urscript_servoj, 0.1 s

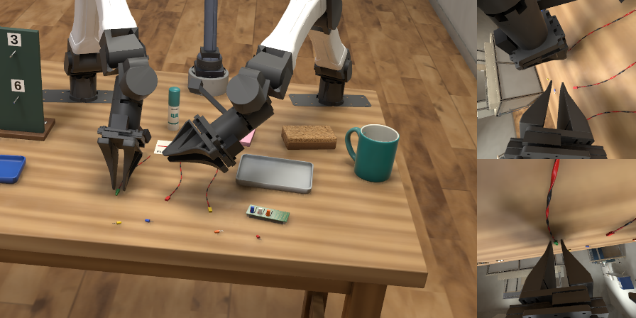R joints 17 17 117 10 109 23, 477 -212 13, 63 -14 -77, 21 98 -1, 17. L joints 32 47 69 20 57 71, 486 -118 85, 20 -78 -60, -32 53 -79, 17. Camera 1660 -197 742, -86 15 -49, 13 99 8
servoj([0.2981, 0.2943, 2.0384, 0.1791, 1.8956, 0.4014]) # right
rq_move(199) # right
servoj([0.5598, 0.8134, 1.2073, 0.3463, 0.9899, 1.2315]) # left
rq_move(197) # left

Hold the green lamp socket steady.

rq_move(198) # right
